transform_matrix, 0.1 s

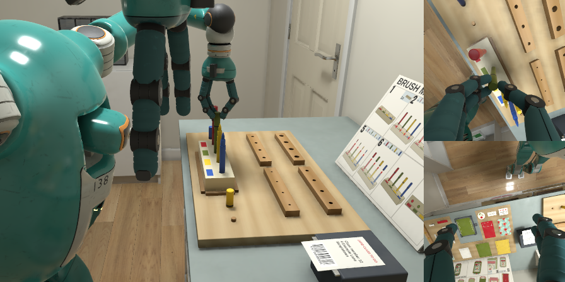R 321 -354 373, 0 0 -100, 0 100 0, 126, tips 0 -75 146, 12 74 147, -12 74 147. L 359 297 178, 0 0 -100, 93 -38 0, 9, tips 0 14 146, 12 -13 147, -12 -12 146. Base. Camera 378 -688 493, -3 93 -37, 100 4 1
right matrix: -1.000 0.002 0.000 0.321 0.002 1.000 0.003 -0.354 0.000 0.003 -1.000 0.373; gripper: 0.126; thumb: 0.000 -0.075 0.146; index: 0.012 0.074 0.147; middle: -0.012 0.074 0.147
left matrix: 0.378 0.926 0.002 0.359 0.926 -0.378 -0.003 0.297 -0.003 0.003 -1.000 0.178; gripper: 0.009; thumb: 0.000 0.014 0.146; index: 0.012 -0.013 0.147; middle: -0.012 -0.012 0.146
base: 0.000 0.000 0.000

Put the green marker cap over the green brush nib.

right matrix: -1.000 0.002 0.000 0.321 0.002 1.000 0.002 -0.354 0.000 0.002 -1.000 0.373
left matrix: 0.378 0.926 0.002 0.359 0.926 -0.378 -0.003 0.297 -0.002 0.003 -1.000 0.179; gripper: 0.016; thumb: 0.000 0.018 0.146; index: 0.012 -0.017 0.147; middle: -0.012 -0.016 0.146
